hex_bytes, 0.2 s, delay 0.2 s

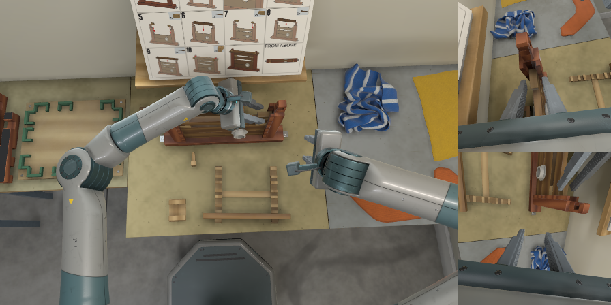R 217 799 197, 0 91 41, 5 -41 91, 44. L 92 872 322, 60 79 11, 7 8 -99, 34. Base. Camera 1110, 0 97 23, 100 0 0

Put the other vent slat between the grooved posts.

800800800800800800A787719748007D472C82DBC8800800800
